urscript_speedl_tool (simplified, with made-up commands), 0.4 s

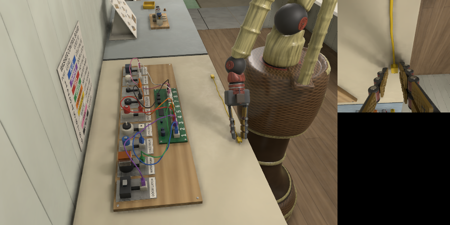R 274 778 844, 5 82 -57, 100 0 9, 27. Base. Camera 807, -1 62 79, 100 1 0

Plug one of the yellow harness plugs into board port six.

speedl(in_tool([0.001, 0.000, 0.000, 0.00, 0.00, 0.00]), a=5)
rq_move(255)
set_base([0.000, 0.000, 0.000])
